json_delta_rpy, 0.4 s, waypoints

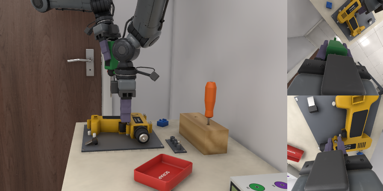R 221 -64 66, 0 0 -100, 0 100 0, 18. L 197 172 240, 20 -26 -95, -76 -65 1, 46. Base. Camera 126 -878 297, 18 96 -19, 98 -18 2

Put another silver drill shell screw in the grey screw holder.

{"right": {"position": {"x": -0.3, "y": 0.6, "z": -12.4}}, "left": {"position": {"x": -0.9, "y": 0.3, "z": 0.8}, "rotation": {"roll": -0.1, "pitch": -0.1, "yaw": -0.1}, "grip": 0.39}, "base": {"forward": 0.2, "left": 0.0, "turn_left": 0.0}}
